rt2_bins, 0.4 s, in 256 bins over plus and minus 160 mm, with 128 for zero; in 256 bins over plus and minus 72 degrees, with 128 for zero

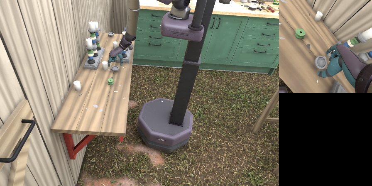R 435 205 852, 0 0 -100, 84 55 0, 51, tips 15 2 125, 15 92 126, 6 44 74, -10 41 66, -21 39 60. Base. Camera -2 1367 1625, 16 -75 -64, -97 -25 6

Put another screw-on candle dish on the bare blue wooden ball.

0 129 127 112 128 128 128 136 128 131 128 128 125 128 128 128 128 128 128 128 128 128 128 128 128 128
